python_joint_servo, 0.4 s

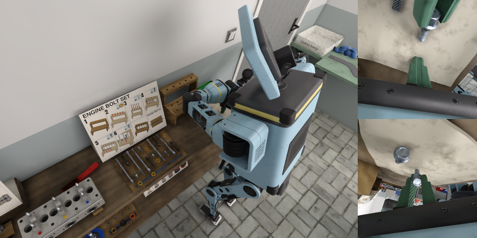R joints 72 80 -87 122 120 -44 68, 310 -238 44, -6 74 -67, -82 -42 -39, 16. L joints 91 -13 -100 88 74 -83 17, 302 -155 15, 0 -1 -100, -100 -7 0, 0. Torso joints 473. Base. Camera -87 753 1002, 42 -50 -76, -71 -70 7
right.servo_j([1.260, 1.398, -1.513, 2.124, 2.091, -0.773, 1.182])
right.gripper.move(0.016)
left.servo_j([1.587, -0.221, -1.746, 1.533, 1.291, -1.442, 0.294])
left.gripper.move(0.000)
torso.move(0.473)
base.move(0.000, 0.000, 0.000)

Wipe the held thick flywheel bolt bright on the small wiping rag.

right.servo_j([1.255, 1.466, -1.511, 2.029, 2.224, -0.857, 1.573])
right.gripper.move(0.000)
left.servo_j([1.582, -0.220, -1.751, 1.528, 1.289, -1.439, 0.291])
